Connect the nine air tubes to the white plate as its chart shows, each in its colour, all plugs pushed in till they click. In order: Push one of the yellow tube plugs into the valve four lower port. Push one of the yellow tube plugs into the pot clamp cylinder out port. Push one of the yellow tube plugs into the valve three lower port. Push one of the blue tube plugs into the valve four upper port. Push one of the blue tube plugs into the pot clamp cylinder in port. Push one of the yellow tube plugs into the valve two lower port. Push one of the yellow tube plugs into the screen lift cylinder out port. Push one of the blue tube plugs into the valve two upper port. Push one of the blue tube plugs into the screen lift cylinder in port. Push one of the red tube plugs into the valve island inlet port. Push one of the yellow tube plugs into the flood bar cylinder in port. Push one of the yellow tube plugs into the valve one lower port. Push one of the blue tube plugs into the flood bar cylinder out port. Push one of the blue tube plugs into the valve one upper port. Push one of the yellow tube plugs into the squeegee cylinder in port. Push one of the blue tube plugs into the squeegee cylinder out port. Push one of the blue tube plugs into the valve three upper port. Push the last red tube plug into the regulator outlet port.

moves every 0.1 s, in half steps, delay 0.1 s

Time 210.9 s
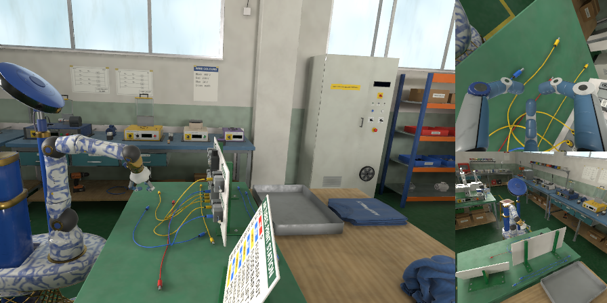C514 R402627568503582557588471537026t500479633i518511632m482510633e318573535

R500502500
hold
hold
hold
R500524496
R499552492
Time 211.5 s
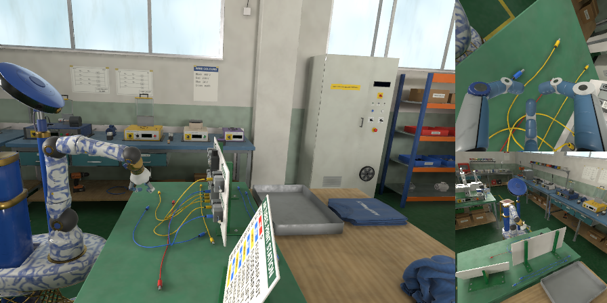C514 R402628569503582557588471537026t500479633i518511632m482510633e319573535

R501578490
R501592490
R500578500
R499554508
R499530510
